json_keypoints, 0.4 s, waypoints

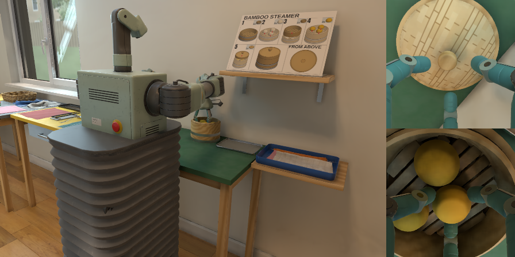R 625 -1 90, 0 -7 -100, -100 3 0, 43, tips 0 -28 147, 26 15 146, -25 15 147. L 641 422 93, 0 0 -100, 51 86 0, 54, tips 0 35 147, 30 -17 146, -30 -18 147. Base. Camera -643 -717 484, 81 51 -28, 54 -84 3
{"right": {"points": [625.8, 7.2, 209.4, 656.6, -1.7, 89.6, 594.0, 0.0, 89.7], "thumb": [0.0, -28.1, 146.8], "index": [26.1, 15.2, 146.5], "middle": [-25.5, 14.9, 146.7]}, "left": {"points": [640.8, 422.1, 213.4, 660.2, 453.6, 93.4, 622.3, 389.9, 93.4], "thumb": [0.0, 35.2, 146.7], "index": [29.9, -17.4, 146.0], "middle": [-30.5, -17.8, 146.8]}, "base": [0.0, 0.0, 0.000]}

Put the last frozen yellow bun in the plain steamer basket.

{"right": {"points": [625.8, 7.0, 209.5, 661.8, -2.0, 89.7, 588.9, 0.0, 89.8], "thumb": [0.0, -33.6, 147.1], "index": [31.4, 17.7, 146.7], "middle": [-30.7, 17.5, 146.9]}, "left": {"points": [640.6, 421.8, 213.4, 660.2, 453.8, 93.4, 622.0, 389.6, 93.4], "thumb": [0.0, 35.7, 146.6], "index": [30.3, -17.5, 146.1], "middle": [-30.9, -17.9, 146.2]}}
